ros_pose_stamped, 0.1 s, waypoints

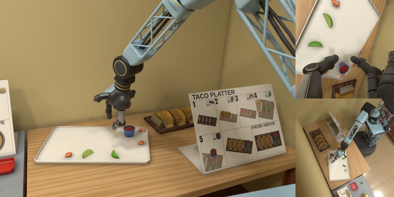R 762 373 978, 34 16 -92, 90 24 38, 35, tips 0 -30 176, 30 124 157, 0 28 178, -30 124 157. Camera -207 509 1461, 89 -26 -37, -27 -96 4
pose: {position: {x: 0.7616, y: 0.3729, z: 0.9779}, orientation: {x: 0.592, y: 0.782, z: 0.173, w: 0.090}}
gripper: {position: 0.0351}
thumb: {thumb_x: 0.0000, thumb_y: -0.0304, thumb_z: 0.1758}
index: {index_x: 0.0303, index_y: 0.1240, index_z: 0.1574}
middle: {middle_x: 0.0000, middle_y: 0.0280, middle_z: 0.1777}
ring: {ring_x: -0.0303, ring_y: 0.1243, ring_z: 0.1570}

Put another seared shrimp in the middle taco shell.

pose: {position: {x: 0.7440, y: 0.4334, z: 0.9776}, orientation: {x: 0.589, y: 0.799, z: 0.112, w: 0.049}}
gripper: {position: 0.0349}
thumb: {thumb_x: 0.0000, thumb_y: -0.0305, thumb_z: 0.1758}
index: {index_x: 0.0303, index_y: 0.1237, index_z: 0.1577}
middle: {middle_x: 0.0000, middle_y: 0.0281, middle_z: 0.1777}
ring: {ring_x: -0.0303, ring_y: 0.1236, ring_z: 0.1576}
